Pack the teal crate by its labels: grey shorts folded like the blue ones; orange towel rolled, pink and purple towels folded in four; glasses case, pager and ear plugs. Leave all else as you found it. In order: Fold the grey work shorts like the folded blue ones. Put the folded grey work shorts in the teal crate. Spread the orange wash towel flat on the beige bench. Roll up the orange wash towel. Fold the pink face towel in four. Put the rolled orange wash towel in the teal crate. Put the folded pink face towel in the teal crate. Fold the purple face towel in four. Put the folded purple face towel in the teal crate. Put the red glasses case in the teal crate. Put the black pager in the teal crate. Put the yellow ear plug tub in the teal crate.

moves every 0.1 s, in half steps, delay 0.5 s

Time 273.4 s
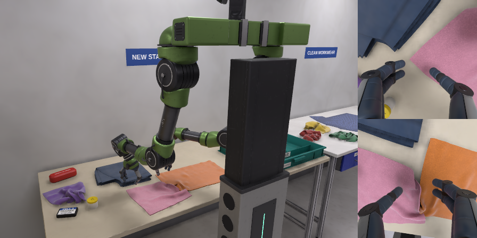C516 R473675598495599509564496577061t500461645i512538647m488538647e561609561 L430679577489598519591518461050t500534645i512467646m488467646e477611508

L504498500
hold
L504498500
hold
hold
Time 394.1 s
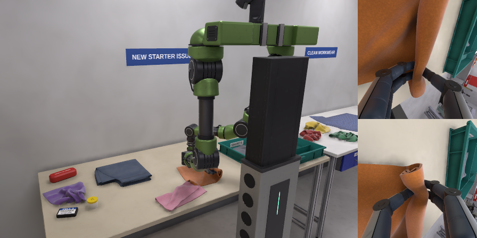C516 R538682656556576533565435538010t500488643i512515646m488516646e589609599 L553682615556576533565435538007t500513644i512489645m488490645e526615513

hold
hold
L502500500
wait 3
R506506502 L506506500
R512514504 L512514504
R516522507 L516520507
R518524509 L518522509
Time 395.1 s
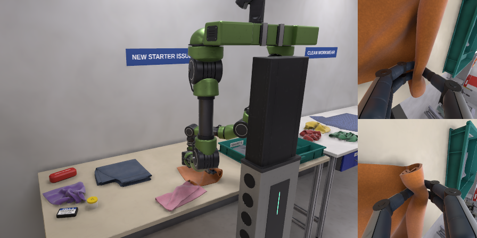C516 R538682656556576533565435538010t500488643i512515646m488516646e589609599 L553682615556576533565434538007t500513644i512489645m488490645e526615513

R516524509 L516524509
R516524507 L516524507
R516524507 L516524507
R516522507 L514524504
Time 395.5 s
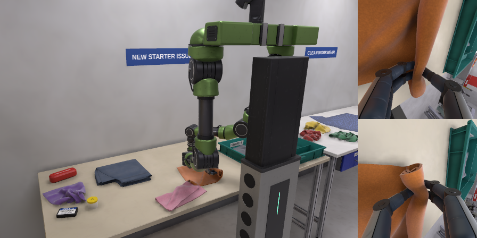C516 R539683656556576533565435538010t500488643i512515646m488516646e589609599 L554683615557576533565434538007t500513644i512489645m488490645e526615513

R512516504 L510516504
hold
hold
hold
